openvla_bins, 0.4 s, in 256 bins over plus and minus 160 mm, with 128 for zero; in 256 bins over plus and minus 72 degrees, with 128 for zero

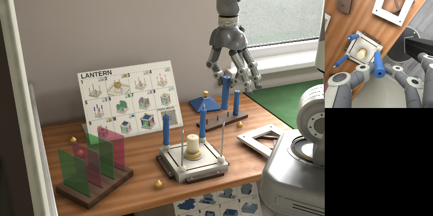R 205 -89 1247, 4 91 41, 78 23 -58, 15, tips 0 -20 175, 30 94 177, 0 18 178, -30 94 176. Base. Camera 793, -1 -90 -44

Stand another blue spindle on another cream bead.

124 149 117 128 128 128 0 128 128 128 128 128 128 128 128 128 128 128 128 128 128 128
